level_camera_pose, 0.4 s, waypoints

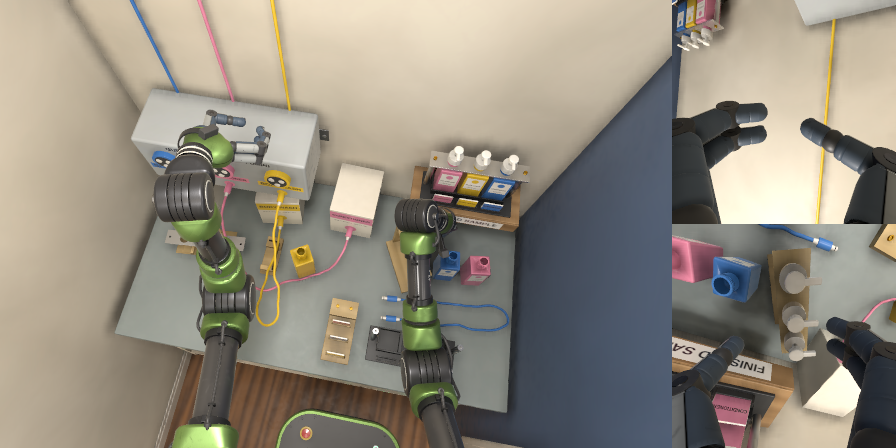R 232 1131 423, -2 100 6, -96 -1 -27, 81, tips 0 -49 145, 12 49 147, -12 50 147. L -159 733 498, 57 47 68, -77 0 64, 29, tips 0 23 129, 12 -22 130, -12 -23 130. Base. Camera 2173, 0 93 38, 100 1 0
R558783356498600506404499473081t500500500i500500500m500500500 L460683374557547568423500564029t500500500i500500500m500500500 B500500500

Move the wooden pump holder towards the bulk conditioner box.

R553790356500600500403500474058t500511499i500491500m500490500 B500501500
